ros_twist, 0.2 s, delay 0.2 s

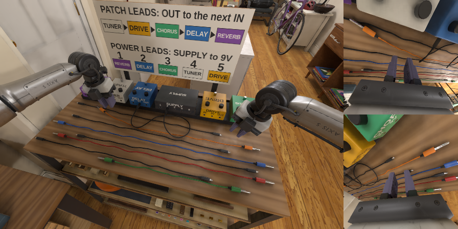R 605 -130 95, 8 24 -97, -41 -88 -25, 20. L 622 377 96, 3 -17 -99, 12 -98 17, 20. Base. Camera 237 19 517, 66 16 -73, 23 -97 0

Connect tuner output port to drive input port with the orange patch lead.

right_twist: {linear: {x: -0.003, y: -0.049, z: 0.000}, angular: {x: -0.16, y: 0.19, z: -1.03}}
right_gripper: {position: 0.020}
left_twist: {linear: {x: 0.012, y: 0.073, z: 0.000}, angular: {x: -0.05, y: -0.01, z: 0.98}}
left_gripper: {position: 0.020}
cmd_vel: {linear: {x: 0.000, y: 0.000}, angular: {z: 0.00}}
